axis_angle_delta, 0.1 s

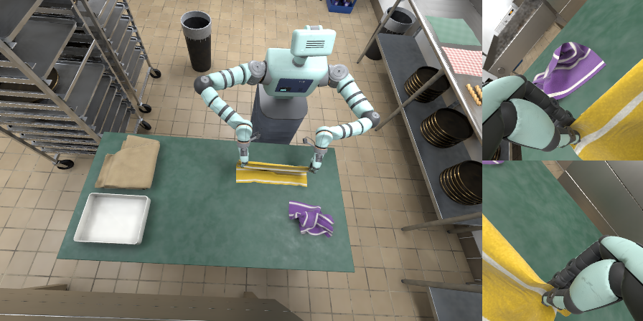R 551 -283 115, 3 0 -100, 100 -3 3, 0, tips 14 29 106, 18 41 105, 3 43 106. L 579 75 114, 4 -1 -100, -100 5 -4, 0, tips 12 -32 105, 18 -42 106, 5 -42 105. Base. Camera 1022 -376 1147, -43 7 -90, 2 100 7

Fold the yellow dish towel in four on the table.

right position: 0.6 0.1 3.4; rotation: 0.03 -0.87 0.50 2.0; gripper: 0.0; thumb: 0.1 2.5 -1.0; index: -0.2 -1.5 -0.6; middle: 0.1 -0.7 -0.3
left position: 0.1 0.2 3.5; rotation: 0.03 -1.00 0.00 1.7; thumb: 0.3 -2.4 -1.0; index: -0.2 1.5 -0.7; middle: 0.0 0.7 -0.4
base: 0.0 0.0 0.0
